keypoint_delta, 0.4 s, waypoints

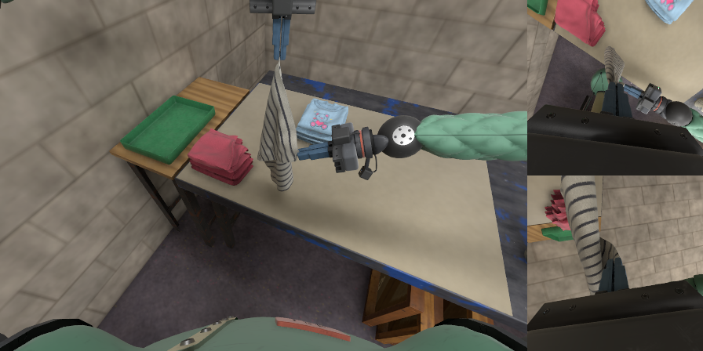R 96 413 389, -91 40 15, -16 1 -99, 1. L 32 214 485, 0 100 0, 100 0 -6, 2. Base. Head 0 52. Camera 1520, 0 79 62, 100 0 0

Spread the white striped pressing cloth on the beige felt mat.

R523480502506519484510519492 L494501497496501504505501495 B500500500
